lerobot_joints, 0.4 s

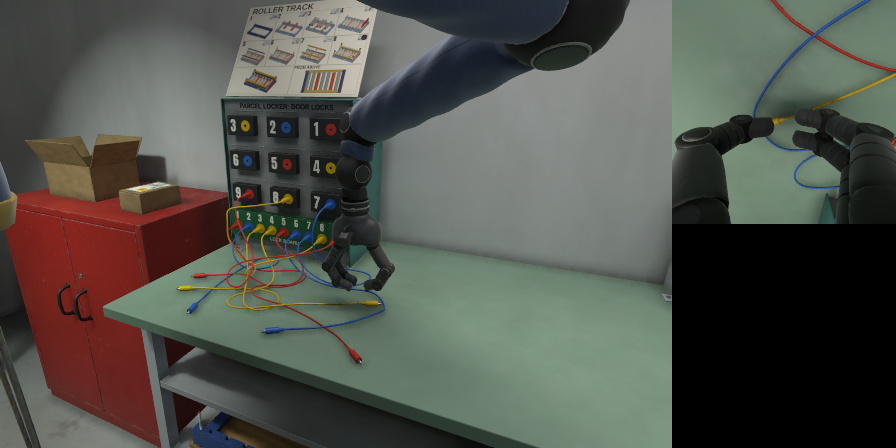R joints 77 48 -102 101 -73 -16 53, 703 -326 54, 1 -7 -100, 1 100 -7, 22, tips 0 -23 159, 15 21 160, -15 22 160. Torso joints 854. Base. Camera -42 -608 464, 86 40 -31, 42 -91 1
{"j1.pos": 77.1, "j2.pos": 47.6, "j3.pos": -101.9, "j4.pos": 100.9, "j5.pos": -73.5, "j6.pos": -15.7, "j7.pos": 53.5, "grip.pos": 15, "thumb_x.pos": 0.0, "thumb_y.pos": -23.2, "thumb_z.pos": 158.7, "index_x.pos": 15.2, "index_y.pos": 21.5, "index_z.pos": 159.7, "middle_x.pos": -15.2, "middle_y.pos": 21.6, "middle_z.pos": 159.7, "t1.pos": 853.6, "forward.pos": 0.0, "left.pos": 0.0, "turn_left.pos": 0.0}

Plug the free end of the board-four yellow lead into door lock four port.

{"j1.pos": 77.1, "j2.pos": 45.9, "j3.pos": -102.7, "j4.pos": 100.8, "j5.pos": -73.0, "j6.pos": -16.8, "j7.pos": 94.2, "grip.pos": 15, "thumb_x.pos": 0.0, "thumb_y.pos": -23.2, "thumb_z.pos": 158.8, "index_x.pos": 15.2, "index_y.pos": 21.1, "index_z.pos": 159.8, "middle_x.pos": -15.2, "middle_y.pos": 21.2, "middle_z.pos": 159.8, "t1.pos": 853.0, "forward.pos": 0.0, "left.pos": 0.0, "turn_left.pos": 0.0}
